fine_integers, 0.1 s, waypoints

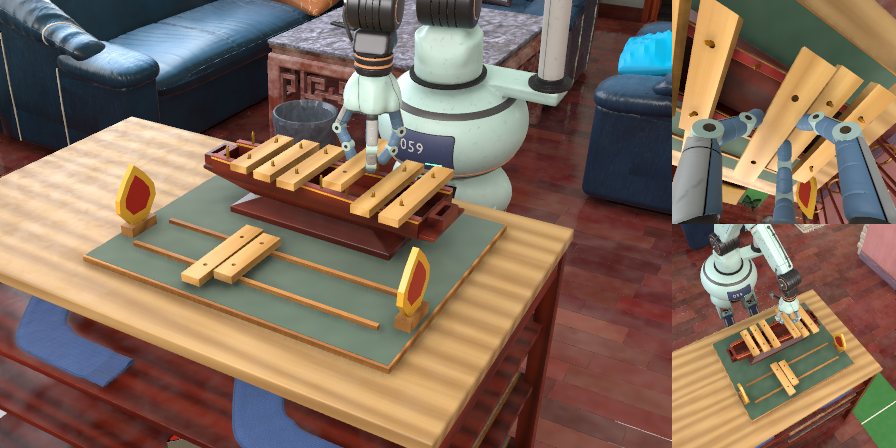R 473 97 149, 0 0 -100, 0 100 0, 36, tips 0 -33 146, 19 12 145, -20 12 145. Base. Camera 1544 682 711, -75 -45 -49, -52 85 1
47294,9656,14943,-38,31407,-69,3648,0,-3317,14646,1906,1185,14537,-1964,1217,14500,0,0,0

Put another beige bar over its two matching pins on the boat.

46866,9641,14506,-39,31410,-65,2205,0,-2345,14408,1772,436,14374,-1856,549,14359,-31,-10,1
